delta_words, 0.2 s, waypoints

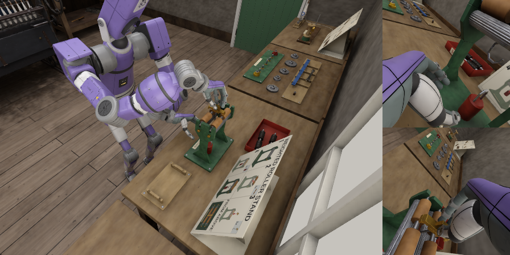R 117 551 634, 34 93 -15, 63 -10 77, 4, tips 15 36 125, 22 54 126, 4 57 125, -12 49 122. L 52 758 664, 58 54 -62, -73 0 -68, 51, tips 15 -14 124, 21 -80 126, 4 -80 125, -13 -81 122. Base. Camera 835, 2 73 68, 100 -3 0

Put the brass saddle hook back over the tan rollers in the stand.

R down 7 tipnear 1 cw 1 tipleft 1 close 4t501509497i498492496m500498499 L right 10 down 6 near 11 tipaway 0 close 4t500494500i500502500r500502500
